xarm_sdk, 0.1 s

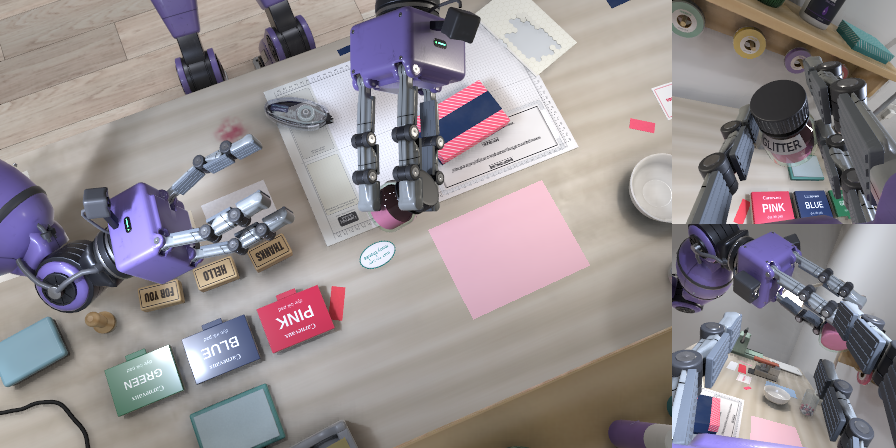R 650 -83 1039, 0 94 34, 98 -6 17, 71. L 734 55 1084, 90 -36 -25, -12 -76 64, 44. Camera 880 -83 1651, -24 10 -97, 38 93 0
right.set_servo_cartesian([649.5, -83.5, 1039.1, 26.1, -67.7, -117.7])
right.set_gripper_position(473)
left.set_servo_cartesian([734.2, 55.5, 1083.5, 111.5, -46.3, 52.5])
left.set_gripper_position(293)

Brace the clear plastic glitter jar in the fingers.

right.set_servo_cartesian([653.3, -69.8, 1047.7, 9.2, -62.0, -100.4])
right.set_gripper_position(453)
left.set_servo_cartesian([702.6, 51.0, 1114.5, 107.4, -39.0, 59.1])
left.set_gripper_position(211)
